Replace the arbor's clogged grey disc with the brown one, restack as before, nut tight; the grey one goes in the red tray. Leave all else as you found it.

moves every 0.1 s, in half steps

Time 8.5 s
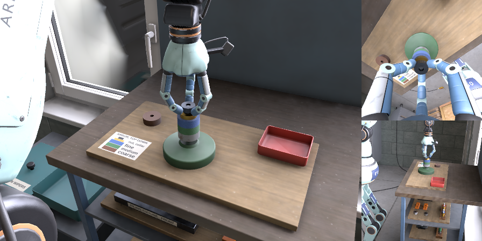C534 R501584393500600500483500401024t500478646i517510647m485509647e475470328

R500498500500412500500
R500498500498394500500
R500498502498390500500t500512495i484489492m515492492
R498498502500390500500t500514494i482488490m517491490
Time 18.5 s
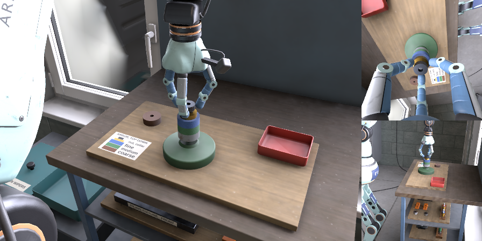C534 R501584393500600500402500479037t500474647i523513647m477513647e475470328

R500500500500610500500
R500500500500610500500
R500500500500612500500
R500500500502610500500
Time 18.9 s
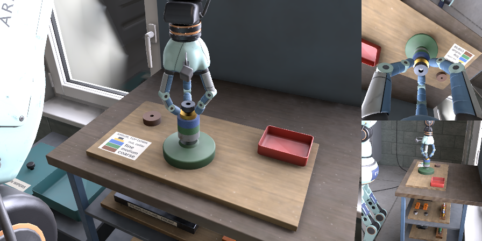C534 R502584393500600500419500559037t500474647i523513647m477513647e475470328

R500500500502610500500
R500500500500612500500
R500500500500612500500
R500500502502610500500
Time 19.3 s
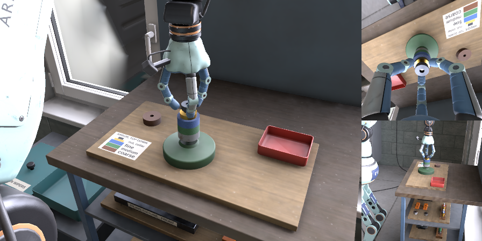C534 R502584393500600500490500600037t500474647i523513647m477513647e475470328

R500500500502608500500
R500500500500610500500
R500500500500612500500
R500500500502612500500
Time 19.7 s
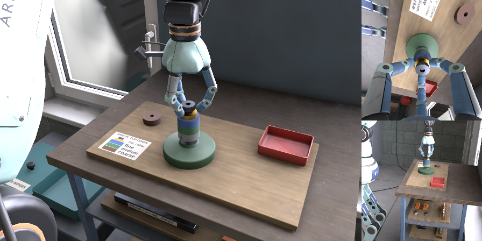C534 R502584393500600500567500575037t500474647i523513647m477513647e475470328

R500500500502610500500
R500500500502610500500
R500500500500612500500
R500500500500612500500
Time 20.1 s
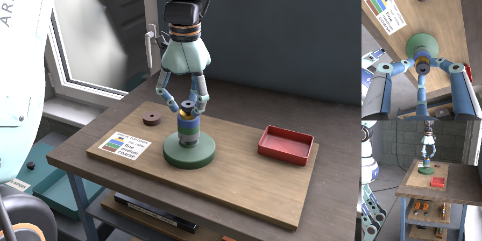C534 R502584393500600500600500500037t500474647i523513647m477513647e475470328

R500500500502610500500t500505500i496498500m505498500
R500500500502610500500
R500500500500602500500t500505500i496498500m505498500
R500500500500564500500t500505500i499500500m505497500
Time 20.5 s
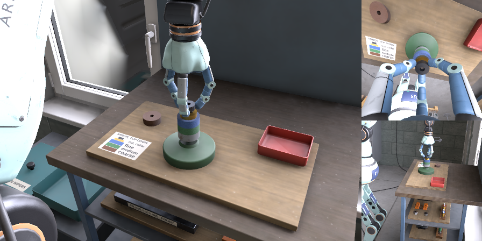C534 R502584393500600500569500427029t500478647i521512647m481511647e475470328

R500500500500522500500t500501500m505497500
Rt500501499i498500499m501499499
Rt500507497i490495496m508495496
R500500500500492500500t500513495i484491493m513492493
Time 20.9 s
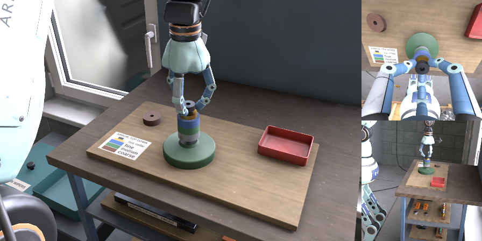C534 R501584393500600500561500421026t500479647i520511647m483510647e475470328

R500500500500454500500t500513494i484491492m514492492
R500500500500412500500m514492492
R500498500500394500500m515492492
R500498500500390500500t500513494i483488491m517491491
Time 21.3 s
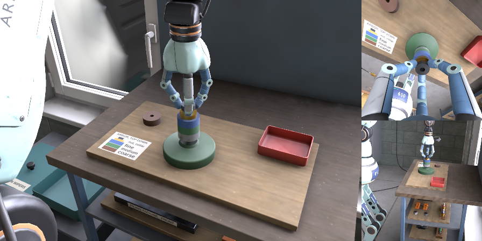C534 R502584393500600500589500455024t500481646i519512646m484509646e475470328

R500498500500388500500t500515493i482487489m519489489
R498498500500390500500t500516493i481486489m520489488
R498498500498390500500
R498498500498390500500t500515493
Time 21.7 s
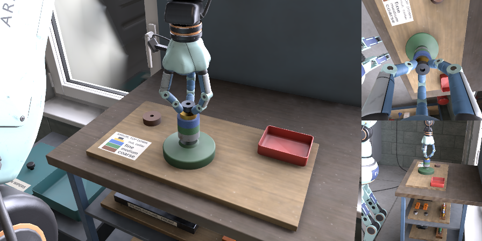C534 R502584393500600500589500545024t500481646i518512646m484510646e475470328

R498498502500390500500
R498498502500390500500
R496498499500390500500
R496498499498388500500
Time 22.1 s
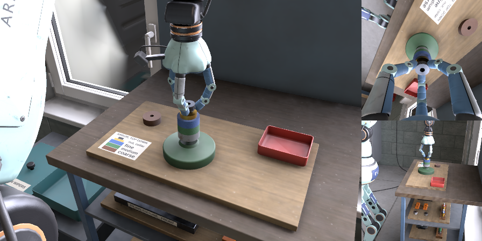C534 R502584393500600500526500597024t500481646i517512646m483510646e475470328

R496498499498390500500i483485489m522490488
R496498499498388500500
R496498499500390500500
R496498499500390500500
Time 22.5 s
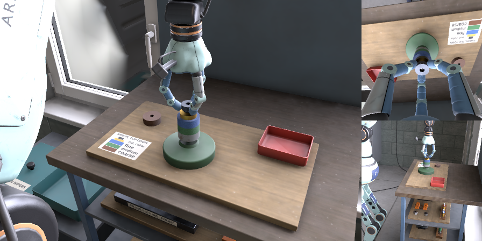C534 R502584394500600500446500584024t500481646i517511646m483509646e475470328

R496498497498390500500
R496498497498390500500
R494498497498390500500
R496498497498390500500i484485490
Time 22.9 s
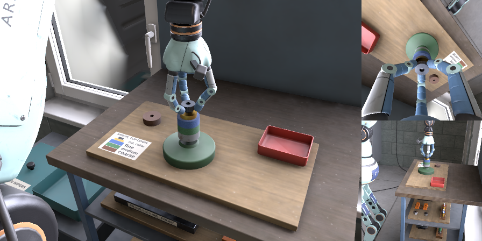C534 R502584394500600500404500526024t500480646i518511646m483509646e475470328

R497498495498390500500
R497498495498388500500
R499498496498388500500
R499498496500398500500t500513494i487490493m516493492
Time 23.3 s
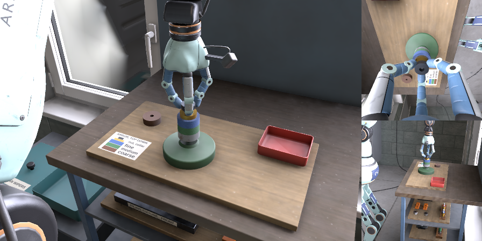C534 R502583394500600500422500438024t500480647i519510646m484509646e475470328

R499498496500436500500t500504498i495497498m506498498
R501500496498476500500t500499500i500501500m499500500
R500500498t500497500i502502500m497502500
Rt500496500i504502500m496503500
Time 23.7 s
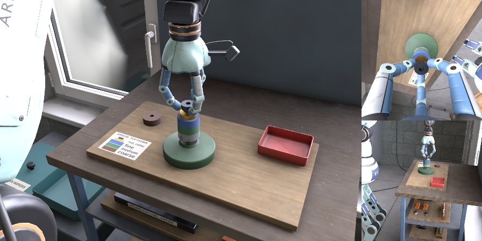C534 R502583393500600500443500417027t500477647i519511647m482509647e475470328

Rt500495500i505503500m494505500
Rt500497500i503502500m496503500
R500500500500508500500
R500500500502546500500
